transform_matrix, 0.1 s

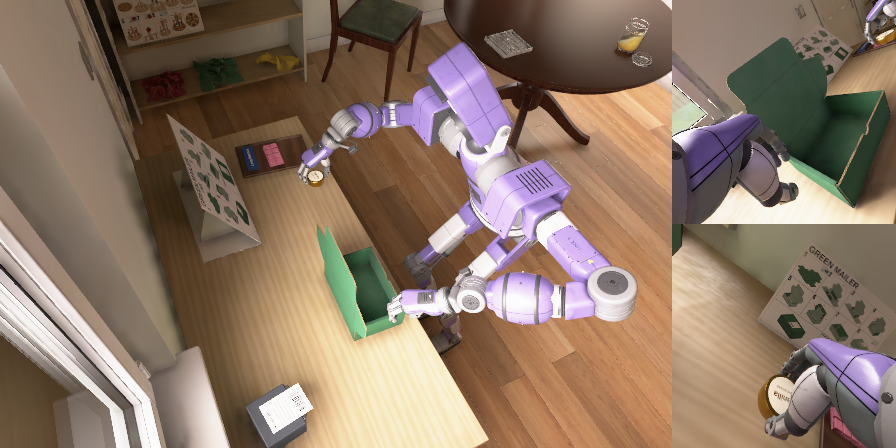R 431 -338 101, 0 -1 -100, 100 -7 0, 53, tips 15 11 125, 24 79 126, 6 79 125, -10 43 56. L 429 245 154, 17 -11 -98, -81 54 -21, 31, tips 15 -24 124, 21 -70 125, 4 -70 125, -13 -71 122. Base. Camera 892 714 1377, -28 -53 -80, -90 43 3
right matrix: 0.066 0.998 0.002 0.431 0.998 -0.066 -0.007 -0.338 -0.007 0.002 -1.000 0.101; gripper: 0.053; thumb: 0.015 0.011 0.125; index: 0.024 0.079 0.126; middle: 0.006 0.079 0.125; ring: -0.010 0.043 0.056
left matrix: -0.554 -0.814 0.174 0.429 -0.832 0.543 -0.113 0.245 -0.003 -0.208 -0.978 0.154; gripper: 0.031; thumb: 0.015 -0.024 0.124; index: 0.021 -0.070 0.125; middle: 0.004 -0.070 0.125; ring: -0.013 -0.071 0.122
base: 0.000 0.000 0.000

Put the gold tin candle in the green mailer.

right matrix: 0.063 0.998 0.001 0.437 0.998 -0.063 -0.002 -0.283 -0.001 0.001 -1.000 0.108; gripper: 0.038; thumb: 0.015 0.023 0.124; index: 0.023 0.074 0.125; middle: 0.006 0.072 0.124
left matrix: -0.554 -0.814 0.174 0.429 -0.832 0.543 -0.114 0.245 -0.002 -0.208 -0.978 0.154; thumb: 0.015 -0.025 0.124
